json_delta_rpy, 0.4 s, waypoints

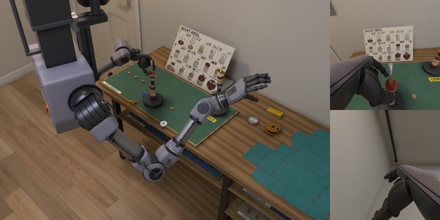R 685 -318 495, 92 -36 -18, 16 -9 98, 96, tips 15 -12 123, 26 105 124, 5 106 125, -16 106 122, -40 102 103. L 497 345 228, 24 -43 -87, -80 -60 8, 26, tips 15 -18 124, 23 -75 126, 5 -43 72, -11 -41 63, -27 -38 57. Base. Camera -134 -1170 1369, 32 68 -66, 90 -44 -1

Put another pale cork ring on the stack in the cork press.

{"right": {"position": {"x": -0.1, "y": 0.4, "z": -0.1}, "index": {"index_x": 0.0, "index_y": -0.1, "index_z": 0.0}, "ring": {"ring_x": 0.0, "ring_y": -0.1, "ring_z": 0.0}}, "left": {"position": {"x": -14.0, "y": 62.5, "z": 0.0}, "grip": 0.29, "thumb": {"thumb_x": 0.0, "thumb_y": 1.5, "thumb_z": 0.0}, "index": {"index_x": -0.3, "index_y": -1.4, "index_z": 0.0}, "middle": {"middle_x": 0.0, "middle_y": -0.1, "middle_z": 2.6}, "ring": {"ring_x": 0.0, "ring_y": 0.7, "ring_z": 2.8}, "little": {"little_x": -0.2, "little_y": -0.3, "little_z": 1.2}}, "base": {"forward": 0.0, "left": -0.2, "turn_left": 0.0}}
